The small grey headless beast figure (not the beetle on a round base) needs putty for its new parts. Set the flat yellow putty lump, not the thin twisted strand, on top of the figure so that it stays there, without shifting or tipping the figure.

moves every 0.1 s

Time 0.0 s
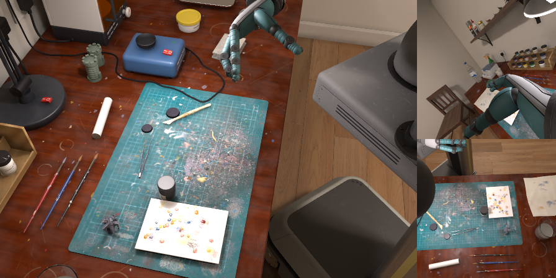C550 R521600371535522409406514468081t513490603i518589604m503590605e588537414

R501499501
R501502501
R501508501e500509500
R500518501e499518500
R500527501e498526500
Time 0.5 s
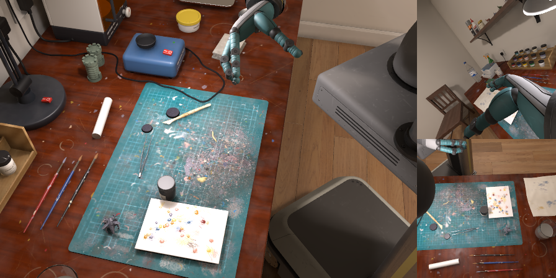C550 R521602371535522409406514468081t513490603i518589604m503590605e588539415

R500532501e497529501
R501532501e498529501
R501530501e498529501
R501528501e500528500
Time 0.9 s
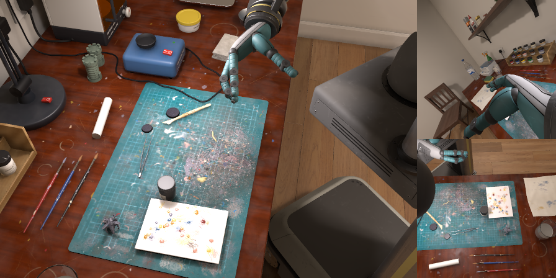C550 R521612371535522409407514467081t513490603i518589604m503590605e587549415

R500525501e501528500
R500520501e505527499
R500512501
hold
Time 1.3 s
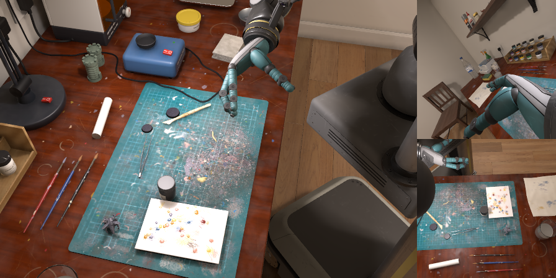C550 R521619371535522409407514468081t513490603i518589604m503590605e588557415

hold
hold
hold
Rm500499500
Ri498500500m500484499
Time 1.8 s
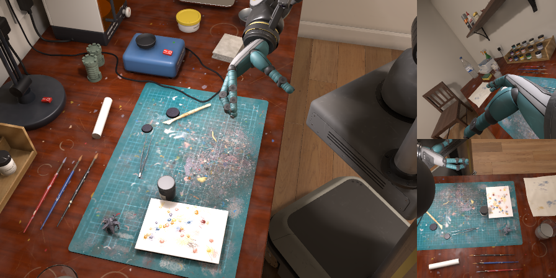C550 R521620371535522409407514468081t513490603i518589604m503589605e588557415

Ri496500500m500463488
Ri496500500m501453468
Ri497500500m502464463
Rm501484473
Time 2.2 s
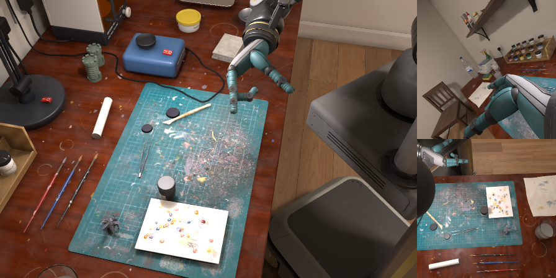C550 R521620371535522409407514468061t513490603i513589604m505538572e588558415

Rm501496488
Rm500499494
Rm500500496
R500501501501502499500t500506501i500495501m500500497
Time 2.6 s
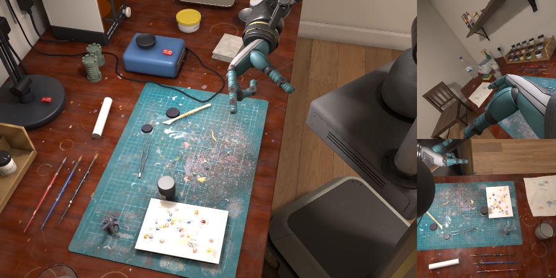C550 R521620371535522409406514468061t513490603i513589604m505537563e588558415

R498503500504504498500t500509500i500490498
R495507500507508496500t500512495i500487493
R493510499511512495500t500513488i500487486
R491513499514515493500t500511487i500489489
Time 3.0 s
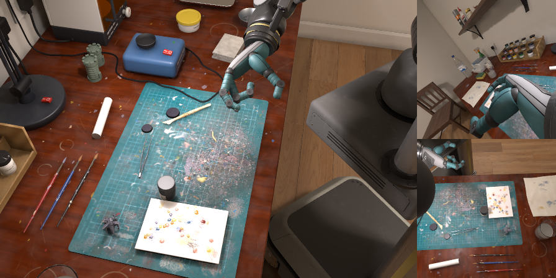C550 R519622370528528408405521477036t513506597i513571595m505537562e591557414

R491515499516517492500t500511491i500490494
R491515499516517492500t501511496i501490499
R492516499516517492500t501510499i501490500
R492516498516517493500t501509500i501495500
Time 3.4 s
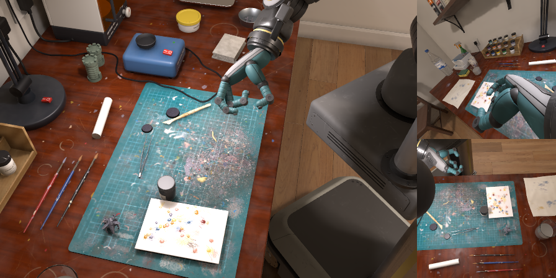C550 R516628370515542410405532499018t514518591i514559592m505537562e596555411

R492516499516518492500t500502500i500499499
R492516498516518492500t500502498i501495497m500500499
R492517498516518492500t500496499i500498500m501500500
R492517498517517492500t500502500m500500501
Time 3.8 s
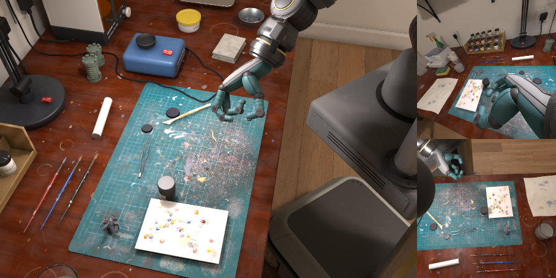C550 R513634369503556417411539523015t514519590i514556591m506537562e600555409

R493517498517517492500t500505499i500496499m500500499
R493516498516517493500t501513496i502489495m500500497
R493515498515517494500t500501500i500500501m499500500
R492515497515516494500i499505502m500500501
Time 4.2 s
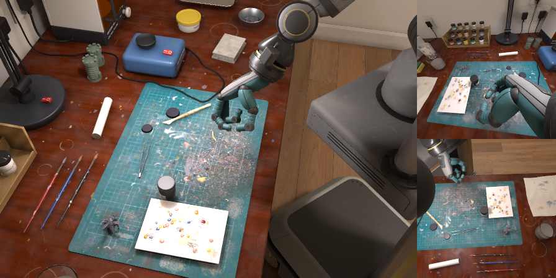C550 R511640369495570429420540545005t514526589i515551590m505536561e599555408

R492515497515516494500i499507503
R492517498515517493500m500500501
R491517499516518493500
R491517500517519493500
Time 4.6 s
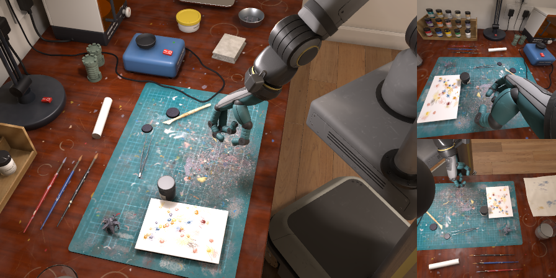C550 R508646368491581442433538564012t514522590i515556592m505536562e594556405

R491517499517519494500e476510477
R491518499517518494500
R492518498517518493500
R492518498517518493500
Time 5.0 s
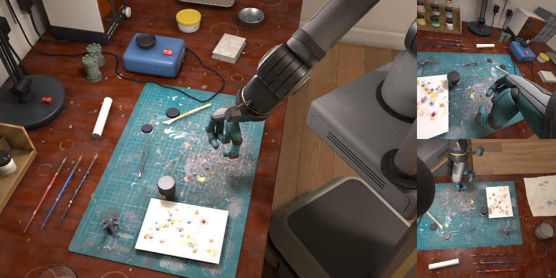C550 R505652367488591460450529582012t514522590i515556592m505536562e586559398

R493519498516518493500
R493519498516517493500
R493519498516517492500
R493519498516517492500
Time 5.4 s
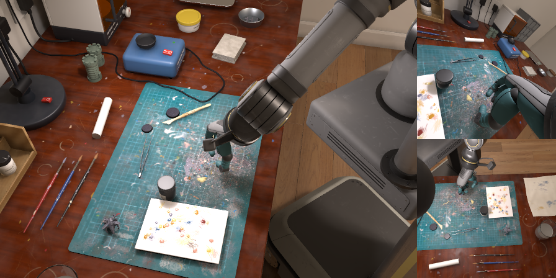C550 R503659367490597479469517594012t514522590i515556592m505536562e577566390

R493520498516517492500
R494519498515516492500
R495518498514515493500
R496515499511512495500
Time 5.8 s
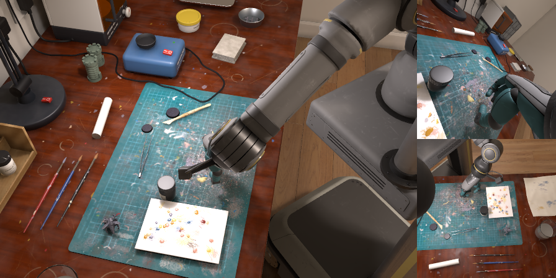C550 R501665367497600497487503599012t514522590i515556592m505536562e568578381

R497511499509509496500
R498507500506506497500
hold
hold
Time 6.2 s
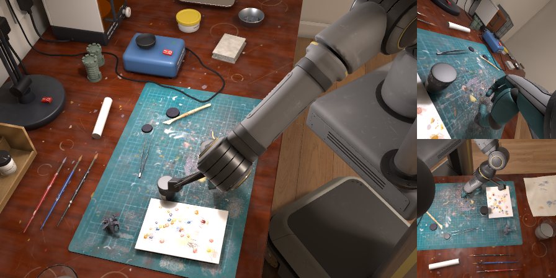C550 R500667367500600504493496600012t514522590i515556592m505536562e564585377

hold
R501500501
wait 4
R500499502
hold
hold
R499499502
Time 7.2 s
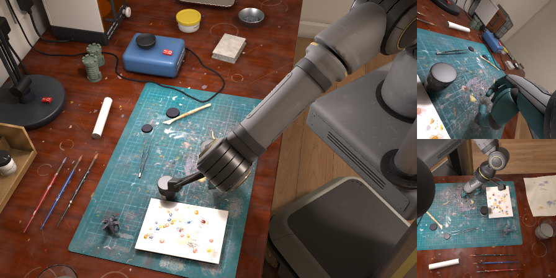C550 R500667367500600504493496600012t514522590i515556592m505536562e564585377

R497501502500498500500
R496502503500497500500
R495504503500496500500
R495504503499495500500
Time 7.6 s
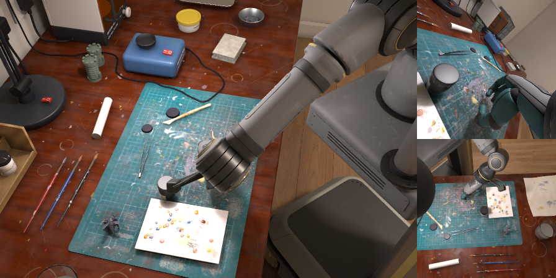C550 R499668367500600504490496599012t514522590i515556592m505536562e563586377

R495504502499495500500
R495504502500495500500
R496505502500495501500
R496506502500495501500
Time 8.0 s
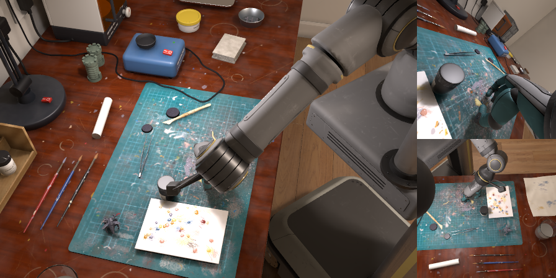C550 R497670368500600504485496599012t514522590i515556592m505536562e563586378

R497506502
R498506502500497500500
R499506502
R499506501
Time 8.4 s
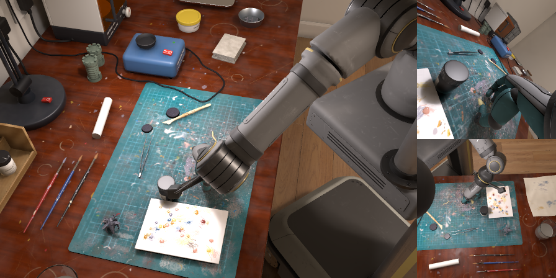C550 R497672368499600504482496598012t514522590i515556592m505536562e563587377

R500505501
R500503501
R500502501
R500502501
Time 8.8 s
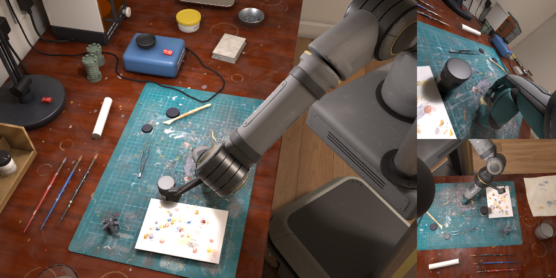C550 R497673368499600504482496598012t514522590i515556592m505536562e562588377

hold
R500501501
R501501501
R501501501
R501502501
hold
R500499501
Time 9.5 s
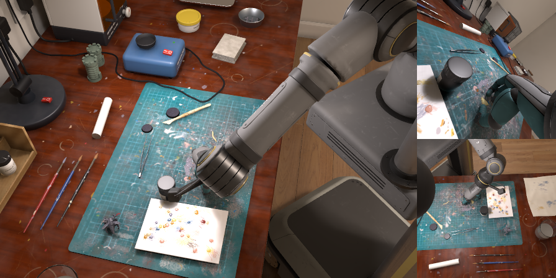C550 R497674368499600504482496598012t514522590i515556591m505536562e562588377

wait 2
Rt500500501i499500500
hold
Rt501500501
Rt501501501i500499500
Rt501505500i501495500
hold
Ri500495500
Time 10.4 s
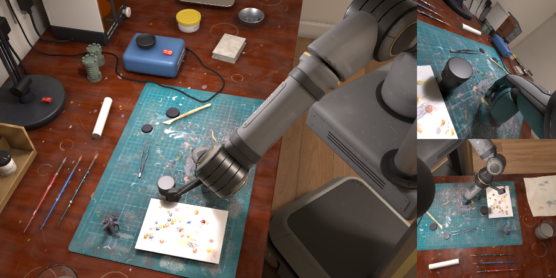C550 R497674368499600504482496598006t515526591i515552592m505536562e562588377

Ri500495500
hold
Rt500501500
R501500501t499502500i500498500
Rt499503500
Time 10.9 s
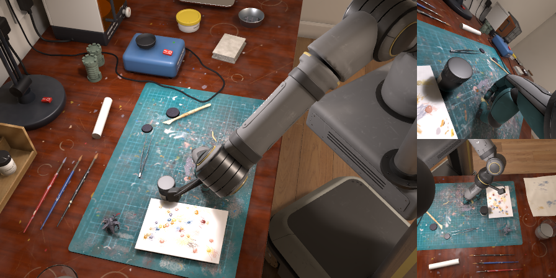C550 R496674368499600504482496598002t515528591i515549592m505536562e562588377

Rt500500499i500498499
Rt500500499i500498499m500500498
Ri500498499
Rm500500498
hold
Rt500501500i500499500m500500499
hold
hold
Ri500499500
hold
hold
Rt500501500i500499500
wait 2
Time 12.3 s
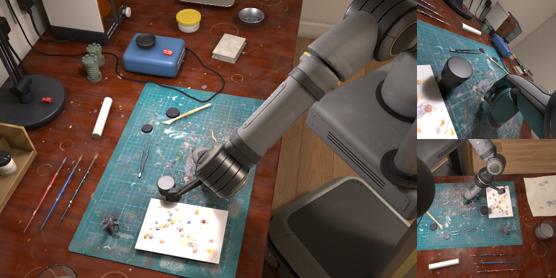C550 R497674368499600504482496598000t515530590i516546591m505536559e562588377

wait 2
R500498501
R500496501m500500501
R500493501
R500490501
R500487501
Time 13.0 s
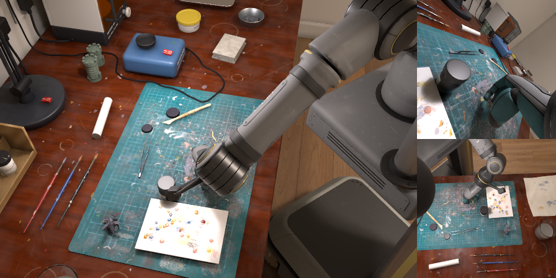C550 R497672368499600504482496598000t515530590i516546592m505536560e562587377

R501484501
R501483502m500501501
R501483502
hold
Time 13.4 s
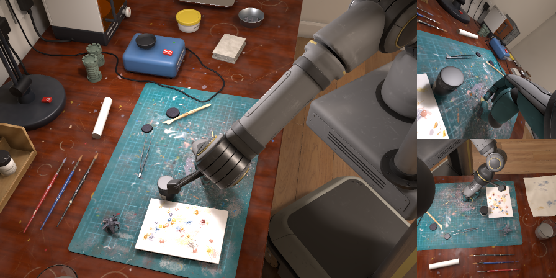C550 R497667368499600504482496598000t515530590i516546592m505537561e564585378

R500493501
hold
hold
hold
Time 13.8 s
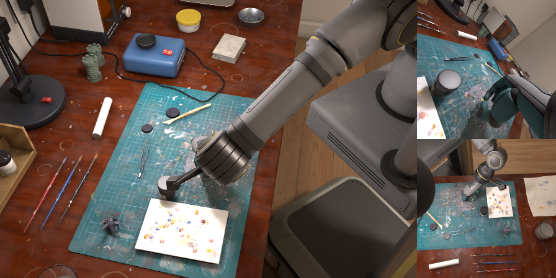C550 R497666368499600504482496598000t515530590i516546592m505537561e564584378

R499494501500498500500
R498488500500494500500
R494481499500488501500
R491478498500481501500
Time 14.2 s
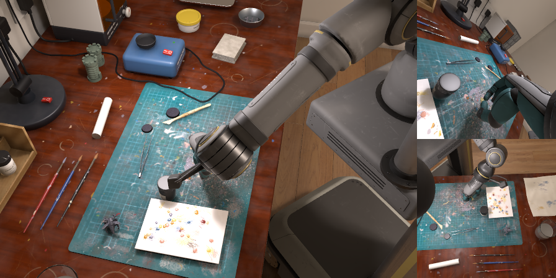C550 R495662368499600504474496597000t515530590i516546592m505537561e565582379

R487478496500477501500
R484479495500475501500
R481482493500474501500
R480485492501474501500
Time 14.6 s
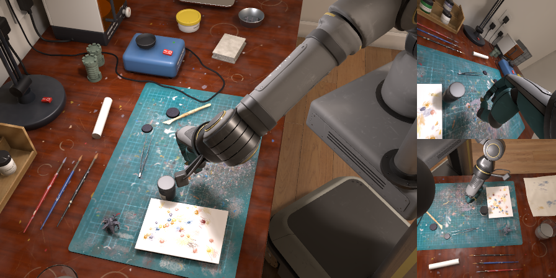C550 R491657366497600504453496588000t515530590i516546592m505537561e568578381

R478489491501474502500
R477491491501474502500
R476494490500474502500
R475495490500474502500
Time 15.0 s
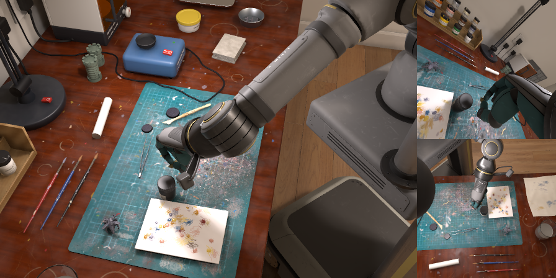C550 R483654363495600503427494569000t515530590i516546592m505537561e568576383

R475498490500474501500
R475499490500474501500
R476501490500474501500
R476502490500474502500
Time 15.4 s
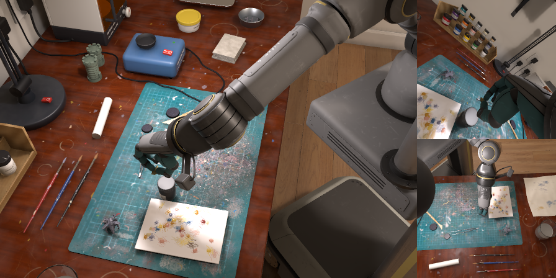C550 R475654359493600502411493545000t515530590i516546592m505537561e565577385

R476503490500474502500
R476504489500473502500
R476505490500474502500
R477506490500474502500
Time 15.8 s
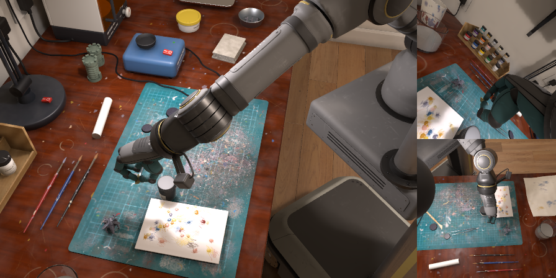C550 R467655355491600501402491518000t515530590i516546592m505537561e562580388

R477507490500474501500
R477508489500474501500
R477510489500474501500
R478510490500474502500
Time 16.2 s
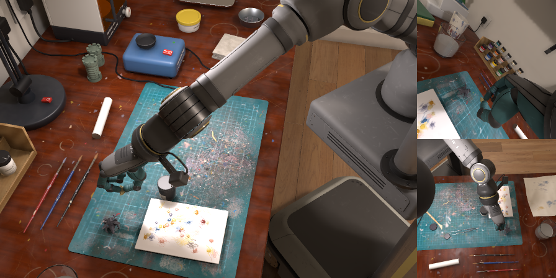C550 R460658351491600499401491490000t515530590i516545592m505537561e556586393

R480510491500476502500
R482509492499480502500
R485509493499486501500
R488508495
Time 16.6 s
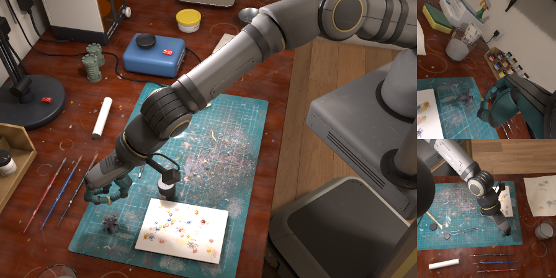C550 R455661349490599497405490471000t515530590i516545592m505537561e550595397

R492506497
hold
hold
hold
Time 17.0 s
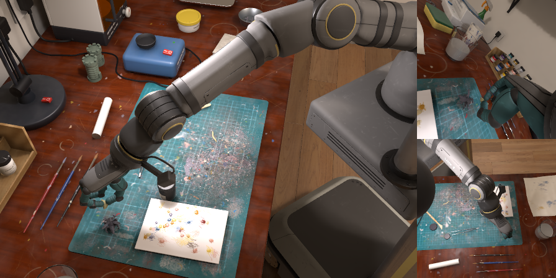C550 R453663348490599496406489468000t515530590i516545592m505537561e548600397

hold
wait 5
R502500497
R504502493
R504506490500499500500
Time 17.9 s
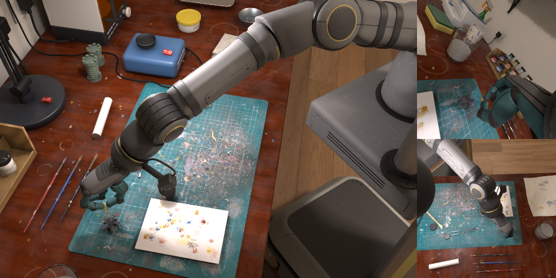C550 R453663346490599496406489468000t515530590i516545592m505537561e548600396

R504510490
R503512493
R502511496
R501509498
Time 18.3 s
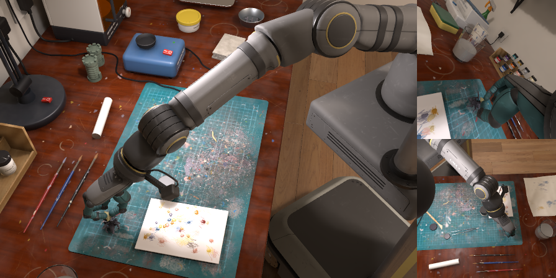C550 R454667344490599496406490467000t515530590i516545592m505537561e548602394

R501507500
hold
R501503501
hold
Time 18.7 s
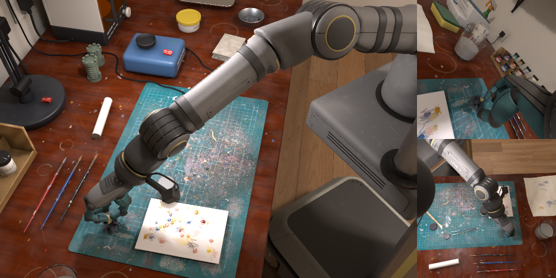C550 R454669343490599496406489467000t515530590i516545592m505537561e548603394

hold
R500500501
hold
hold
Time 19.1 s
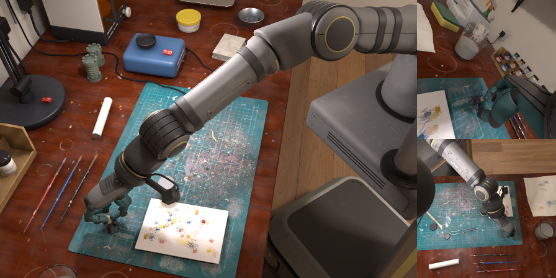C550 R454669343490599496406489467000t515530590i516545592m505537561e548603394

hold
hold
R501500501
R501501501
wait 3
R499500500t500499500m500500501
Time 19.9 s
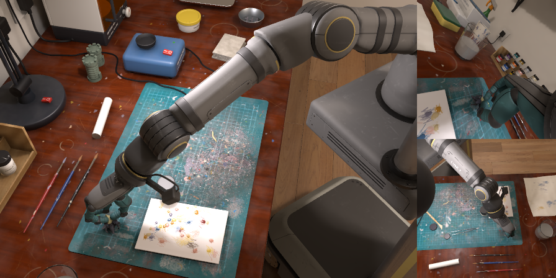C550 R454669343490599496406489467000t515530590i516545592m505537561e548603394

R498500500t500498500i500503500
R498500500t500497501i499506500
Rt500497501i499506500m500500501
Rt500497501
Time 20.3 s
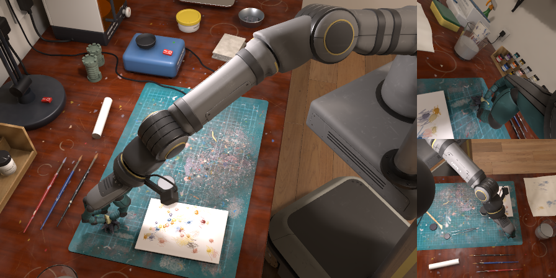C550 R453669343490599496406490467002t514529590i515550591m505537562e548604393

Rt500497501
R500500501t500497501
hold
hold
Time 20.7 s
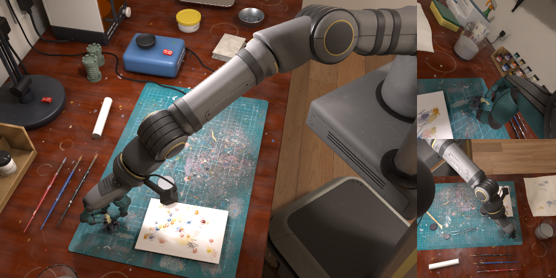C550 R453669343490599496406490467005t514527590i515552591m505537562e548604393

hold
R500499501
Rt500498502
R501498500
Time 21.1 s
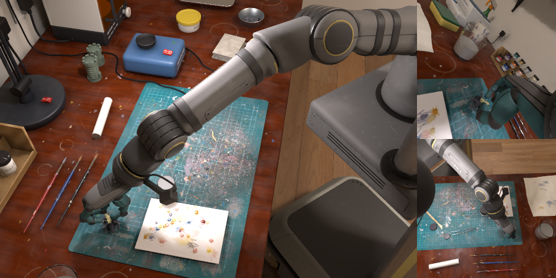C550 R453669343490599496406490467005t514526590i515552591m505537562e548605393

hold
R501498501
hold
R502498501
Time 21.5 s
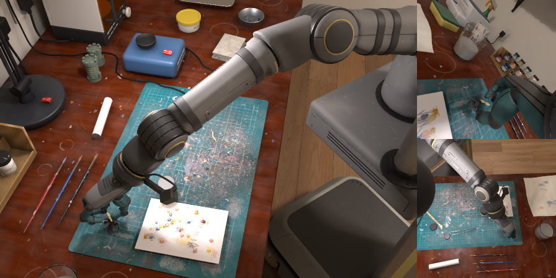C550 R453669343490599496406490467006t514526591i515552591m505537562e548604393

R503499501t501500500
R503499502
Rt500501499
R502499502
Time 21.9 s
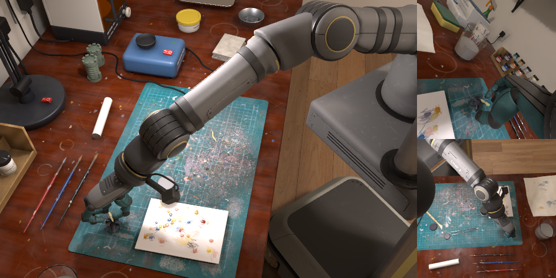C550 R454669343490599496406489467006t515526591i515552591m505537562e548603394

hold
hold
hold
hold
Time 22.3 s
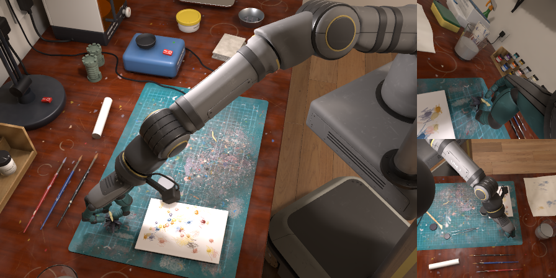C550 R454669344490599496406489467006t515526591i515552591m505537562e548602394

Rt500502500i500497500
R500499501500500499500t500501499i500499499
R500499501501501497500t500501499i500499499m500500498
R500499501502501495500t500501500i500500501m500500501
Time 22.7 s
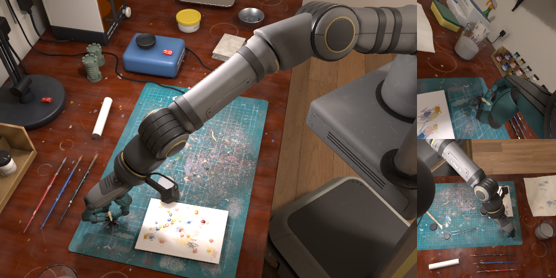C550 R454669344492600497406491468004t515527590i515550591m505537561e548603394

R500500501502502494500t500501500i500499500m500500499
R500500501502502493500m500500499
R500500501502503493500t500501500i500499500m500500501
R501500501502502493500i500499500m500500501
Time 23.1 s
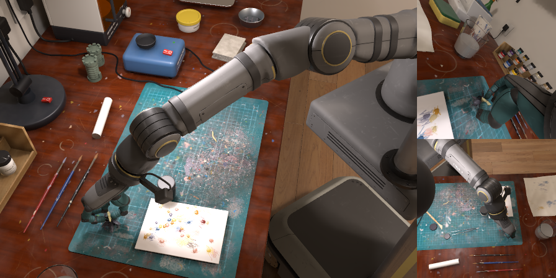C550 R454669344499600499405499470002t515528590i515550591m505536562e547609391

R501500501502502494500m500500499
R502500502502502495500t500501500m500500501e506538477
R502501503i500499500m499500500e506532481
Rm500500499e505522487
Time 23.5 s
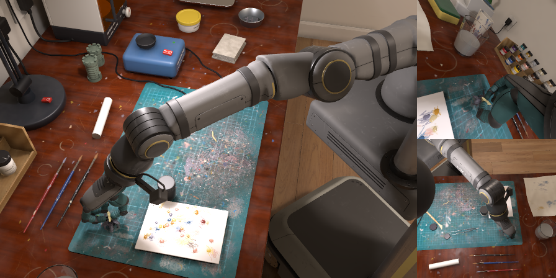C550 R454669344505600501404505472001t515529590i515549591m505536562e549619385

R502500502500500499500i500500501m500500501
Rm500500501
hold
Ri500500499
hold
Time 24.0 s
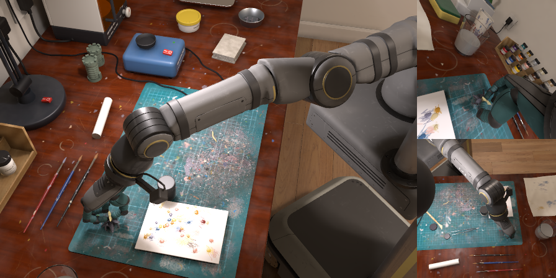C550 R454670344505600501404505471001t515529590i515549591m505536562e549621384

hold
R501498501
hold
hold
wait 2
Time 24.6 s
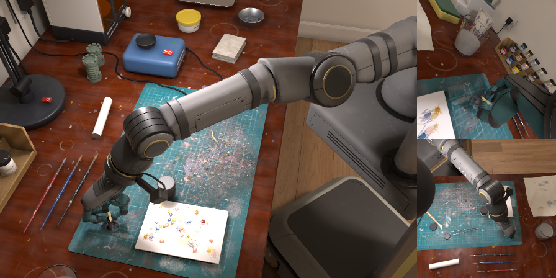C550 R454669344505600501404505471001t515529590i515549591m505536562e549621384

hold
R500499500
R500500500e498494504
hold
R501499501500500500500
